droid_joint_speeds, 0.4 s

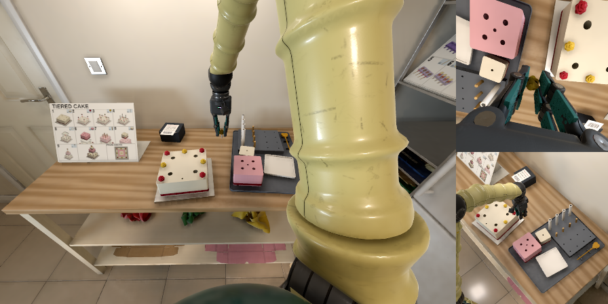R joints 155 6 -19 109 4 -45 18, 661 -431 217, 1 0 -100, 66 75 0, 20. Torso joints 555. Base. Head -37 38. Camera 119 -53 616, 62 -48 -62, -61 -80 0

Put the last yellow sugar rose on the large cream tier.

[0.07, -0.26, 0.26, 0.26, 0.17, 0.14, 0.20, 0.91, 0.000, 0.000, 0.000, 0.000, 0.00, 0.00]
